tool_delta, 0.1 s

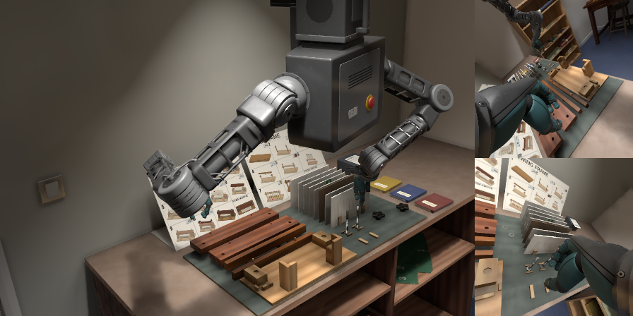R 386 868 1616, 0 100 -1, 4 1 100, 24, tips 15 27 125, 23 66 125, 6 67 125, -10 40 66. L -182 813 1472, 0 100 1, -95 0 -30, 23, tips 15 -28 124, 24 -66 125, 6 -65 125, -10 -40 66. Base. Camera 1059, -2 39 92, 100 6 0

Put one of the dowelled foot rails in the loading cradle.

R500500500500500500499t500500500i500500500m500499500r500500500 L500500500500500500501t500500500i500500500m500500500r500500500 B498495515
